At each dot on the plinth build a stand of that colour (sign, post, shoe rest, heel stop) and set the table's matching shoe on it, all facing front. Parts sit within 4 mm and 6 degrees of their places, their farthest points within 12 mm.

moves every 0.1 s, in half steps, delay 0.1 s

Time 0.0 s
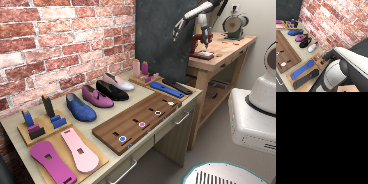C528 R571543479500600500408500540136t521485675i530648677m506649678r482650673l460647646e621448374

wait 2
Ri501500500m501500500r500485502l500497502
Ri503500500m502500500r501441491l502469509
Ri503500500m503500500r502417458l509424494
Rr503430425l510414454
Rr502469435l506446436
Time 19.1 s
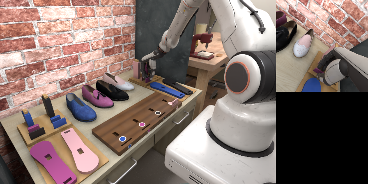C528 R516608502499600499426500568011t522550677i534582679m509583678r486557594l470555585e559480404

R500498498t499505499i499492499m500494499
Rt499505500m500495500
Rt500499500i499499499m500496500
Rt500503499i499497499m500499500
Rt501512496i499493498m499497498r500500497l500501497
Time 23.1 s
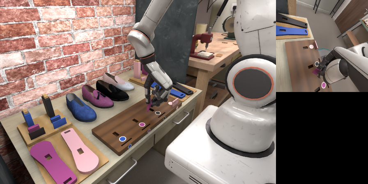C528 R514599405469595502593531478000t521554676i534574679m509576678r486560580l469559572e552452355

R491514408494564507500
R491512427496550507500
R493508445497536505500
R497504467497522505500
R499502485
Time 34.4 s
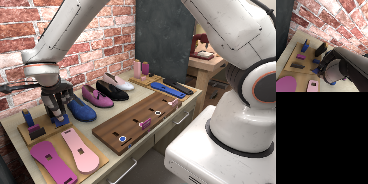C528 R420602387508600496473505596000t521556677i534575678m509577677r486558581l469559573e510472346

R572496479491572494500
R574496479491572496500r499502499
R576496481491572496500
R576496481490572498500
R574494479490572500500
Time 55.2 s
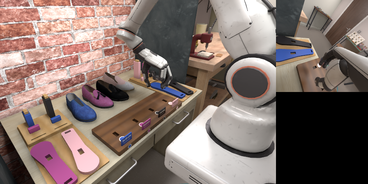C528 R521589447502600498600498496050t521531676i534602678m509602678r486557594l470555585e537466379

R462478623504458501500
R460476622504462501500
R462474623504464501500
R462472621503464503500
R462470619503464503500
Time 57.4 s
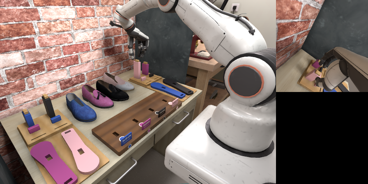C528 R497576519500600500567500574050t521531676i534602678m509602678r486557594l470555585e531493403

hold
R502514498t500505500i500496500m500495500
R504534499500502502500
R505550497i500496500m500495500
R502548498t500503500i500496500m500495500
R503540497502500500500t500503500i500496500m500495500
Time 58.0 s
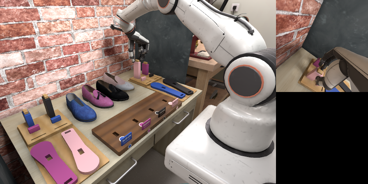C528 R498584519499600499568501573040t522535676i534598678m509597678r486557594l470555585e530496405

R502530498t500503500i500496500m500495500
R500514498t500503500i500496500m500495500
Rt500503500i500496500m500495500
Rt500504500i500496500m500495500
Ri500496500m500495500
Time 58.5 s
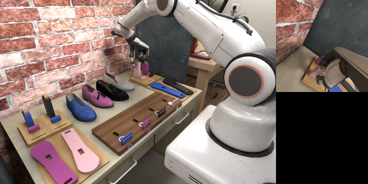C528 R498589519499600500568500573029t522540676i534591678m509589678r486557594l470555585e530497405

Rt499504500i500496500m500495500
Rt499504500i500496500m500495500
Rt500504500i500496500m500499500
Rt500499500i500496500
Ri500495500m500500499
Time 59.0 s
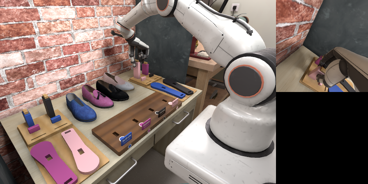C528 R498589519499600500568500573020t521543677i534586678m509585679r486557594l470555585e530497405

Rt500507498i499498499m500496498
Rt502520495i498495498m500491497r500501497l500501497
Rt503529491i498491496m499487495r500500496l501500496
Rt503529491i498488496m499486494r500500496l501500496
Ri498487495m499485493r500500496l501501496
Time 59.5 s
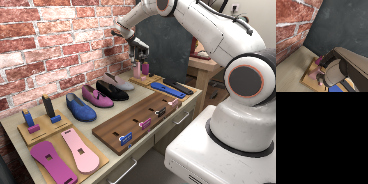C528 R498589519499600500568500573017t522546676i534584678m509584678r486557591l470556582e530497405

Rr500500496l501501496
Rr500500496
Rr499501496l500501497
Rr499501496l500500497
Rr499501496l500501497
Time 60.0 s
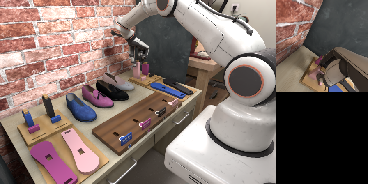C528 R498589519499600500568500573016t522546676i534584678m509584678r486557584l470557576e530497405

hold
Rr500502498l500501498
hold
R502496498r500502499l500501498
Rr499502499l500501499
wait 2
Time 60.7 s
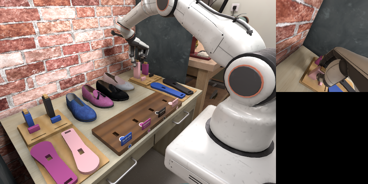C528 R498589519499600500568500573016t522546676i534584678m509584678r486560580l469559572e530497405

R500480498
R503464497
R508452481
R517450461
R528444436
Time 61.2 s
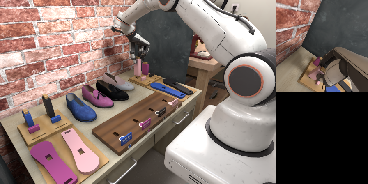C528 R500581516499600501568500573016t522546676i534584678m509584678r485560580l469559572e532489401

R541446415500500498500
R548460400
R551478394
R554498391
R559512386
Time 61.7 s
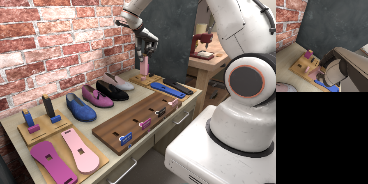C528 R512573490499600502568499574016t522546676i534584678m509584678r485560580l469559572e543465381

R559520384
R559522386
R559524386
R559524386
R553522393496502499500
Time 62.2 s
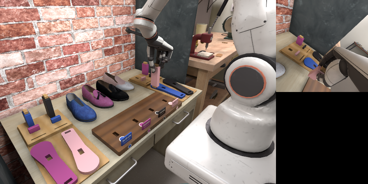C528 R528579459499600502568499574016t522546676i534584678m509584678r485560580l469559572e555453361

R549520402
R539516424496500499500
R528512447
R514506474t502527491i498488496m499484493r500501499
hold
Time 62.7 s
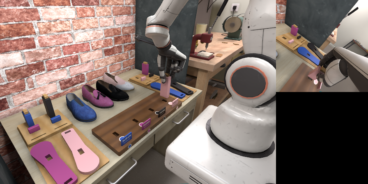C528 R536583441499600501568499574016t522546676i534584678m509583678r485561580l469559572e561449350

R500498500
hold
R500500500498500500500
R500502502
R502506502498498502500
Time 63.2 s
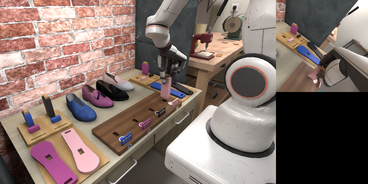C528 R536584441500600500568500573016t522546676i534584678m510583678r486561579l469559572e561449351

R502510502498498502500
R500510502
R498508502
R500508500
R502510498
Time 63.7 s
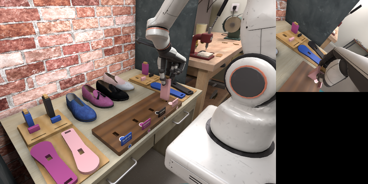C528 R536586441499600499567502574016t522546676i534584678m510583678r486561579l469559572e560450353

R502512498
R500514498
R500516498
R503518497
R503520497498500500500
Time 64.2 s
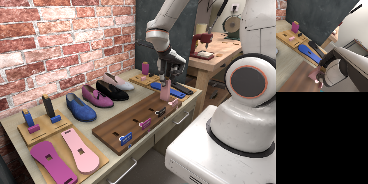C528 R536588442499600499567501574016t522546676i534584678m510583678r486561579l469559572e559450354

R503520497
R501522496
R501522496
R500520498
R500512498
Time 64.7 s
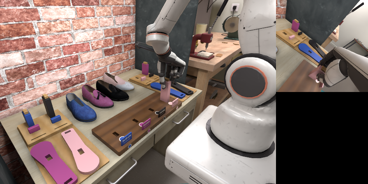C528 R536591441499600499567502574016t521546676i534584677m510583678r486561579l469559572e557451356

R501506496
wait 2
R500500498
R500494500
R500494500
hold
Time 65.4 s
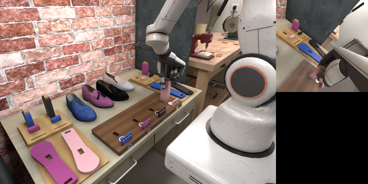C528 R536591441499600498567502574016t521546677i534584678m510583678r486561579l469559572e558451356

Ri498489496m498484492
hold
Rt502521493i499492497m499488494
R502500500t500507498i500497499m500496498
R502504500t500499500i500501500m501500500
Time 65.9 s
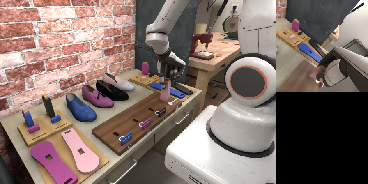C528 R536591441499600498567502574017t521545677i534584677m509583678r486561579l469559572e558451356

Rt500499500m500502500
Rt500499500i500502500m500502500
Rt500499500i500503500m500503500
R500500498t500495500i500506500m500507500r500499502l500499502
Rt500489499i500511500m500513500
